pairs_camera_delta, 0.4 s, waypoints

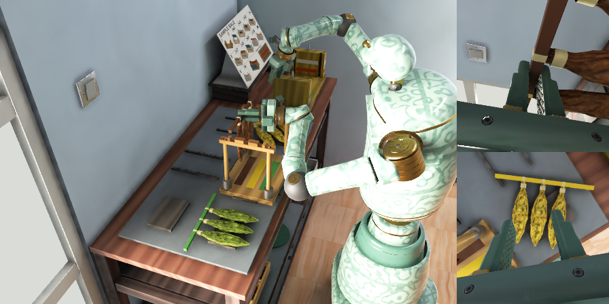R 192 -307 1814, -21 60 77, 70 -45 55, 42. L 47 -133 1572, -99 -4 15, 5 80 60, 11. Base. Camera 1156, -5 -79 -60

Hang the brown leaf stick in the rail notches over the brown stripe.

R: position x=+0 y=+0 z=+0 | L: position x=+1 y=+21 z=+15 rotation rx=-0.2 ry=-0.4 rz=-0.2 grip=-10 | base forward=+0 left=+0 turn_left=+0.0
